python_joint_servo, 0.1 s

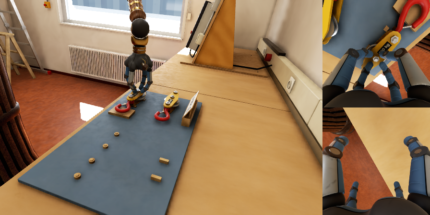R joints 1 98 85 119 81 90 139, 353 -670 1252, 1 -1 -100, 17 -99 1, 195, tips 0 -110 179, 109 0 179, 0 109 179, -109 0 179. L joints 54 105 -122 122 -94 56 -42, 549 291 1031, -1 1 -100, -29 -96 -1, 34, tips 0 27 179, 27 1 179, 0 -27 179, -27 0 179. Torso joints 484. Base. Camera 771 -603 1416, -9 88 -47, 99 15 8
right.servo_j([0.024, 1.711, 1.486, 2.081, 1.421, 1.577, 2.429])
right.gripper.move(0.195)
right.move_thumb(0.000, -0.110, 0.179)
right.move_index(0.109, 0.000, 0.179)
right.move_middle(0.000, 0.109, 0.179)
right.move_ring(-0.109, 0.000, 0.179)
left.servo_j([0.948, 1.827, -2.131, 2.129, -1.639, 0.974, -0.739])
left.gripper.move(0.034)
left.move_thumb(0.000, 0.027, 0.179)
left.move_index(0.027, 0.001, 0.179)
left.move_middle(0.000, -0.027, 0.179)
left.move_ring(-0.027, 0.000, 0.179)
torso.move(0.484)
base.move(0.000, 0.000, 0.000)

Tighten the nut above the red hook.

left.servo_j([0.960, 1.839, -2.110, 2.139, -1.621, 0.981, -0.604])
left.move_thumb(0.000, 0.026, 0.179)
